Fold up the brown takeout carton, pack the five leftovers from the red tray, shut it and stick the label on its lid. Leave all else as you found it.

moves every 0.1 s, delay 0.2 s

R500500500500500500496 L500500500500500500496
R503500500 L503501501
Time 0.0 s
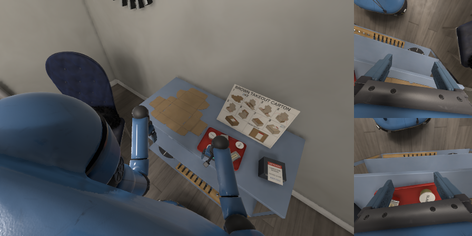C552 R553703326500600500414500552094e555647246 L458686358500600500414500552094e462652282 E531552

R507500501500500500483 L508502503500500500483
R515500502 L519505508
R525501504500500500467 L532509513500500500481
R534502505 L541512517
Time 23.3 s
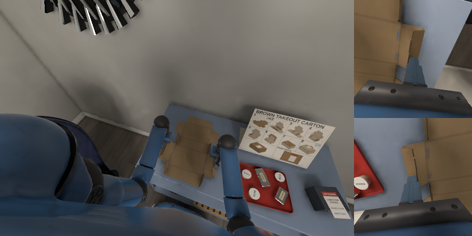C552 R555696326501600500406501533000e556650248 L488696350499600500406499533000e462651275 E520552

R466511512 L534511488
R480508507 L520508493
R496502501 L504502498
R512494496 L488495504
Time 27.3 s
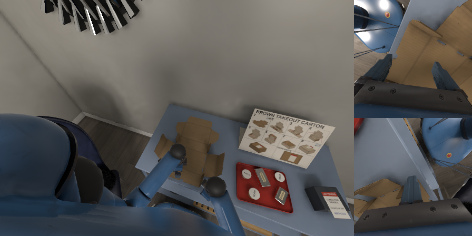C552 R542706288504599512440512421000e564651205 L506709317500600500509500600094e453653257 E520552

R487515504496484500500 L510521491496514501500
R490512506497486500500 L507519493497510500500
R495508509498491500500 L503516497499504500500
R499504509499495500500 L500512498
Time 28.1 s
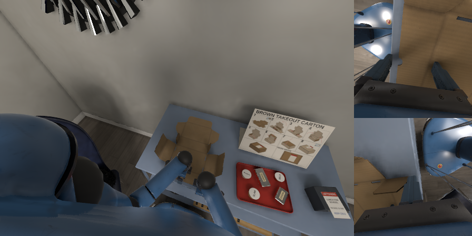C552 R535715293502600507468507406000e562652215 L511722313499600496533504594094e456653260 E520552

R503491509
R503488512
R505487515
R506488518
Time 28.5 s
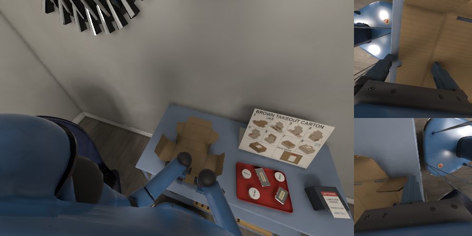C552 R536712295502600506467507406000e561652217 L511722313499600498533502594094e455653260 E520552

R507489521
R508490524
R508494524
R508498524
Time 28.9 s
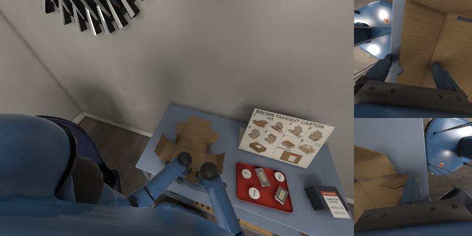C552 R539706302502600506467506406000e559653223 L511722313499600498533502595094e455653260 E520552

R508501524
R508504523
R508507522
R507509519
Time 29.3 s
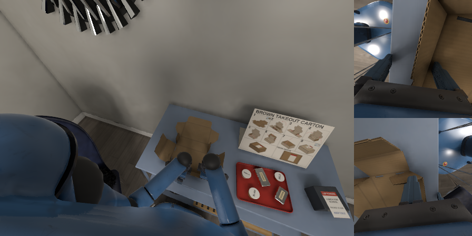C552 R542704311502600507467507406000e557653231 L511722313499600498533502595094e455653260 E520552

R505511515
R503510509 L498505497
R501508502 L499496499
R499506498 L501490505
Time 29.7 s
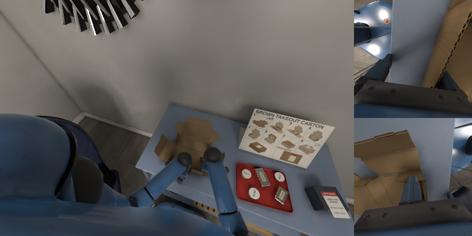C552 R544705318502600507467508406000e556652236 L511722313499600498533502595094e455653260 E520552

R499506497 L505489515
L508493525
L512497535
L512501535
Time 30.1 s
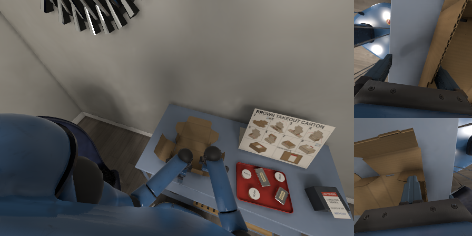C552 R544705318502600507467508406000e556652235 L512719317498600494533507594094e460653265 E520552

L509505526
L505508515
L502510506
L500509501
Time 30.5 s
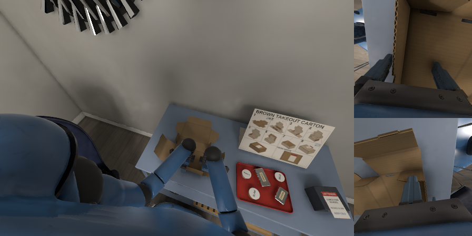C552 R544705318502600507467508406000e556652235 L517720329497600493533508594094e467651273 E520552

hold
hold
hold
R500496505499500500533 L498509500
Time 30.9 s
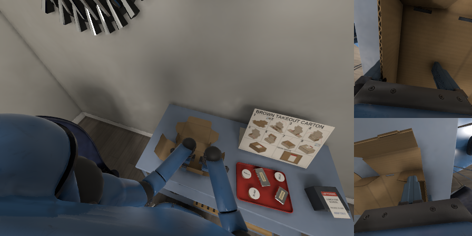C552 R544705318502600508467508406000e556652236 L517722331498600495533506594094e467651274 E520552

R502488513499500500540 L497512501
R508489531501500500540
R514497545501500500540
R517502551500500500540 L497511501
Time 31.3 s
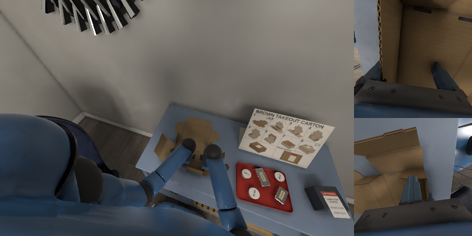C552 R545702323502600508468508406003e555651243 L517722332499600496533504594094e467651275 E520552

R517503551501500499540
R516503550502500499540
R515505546501500499540
R511514533501500500500
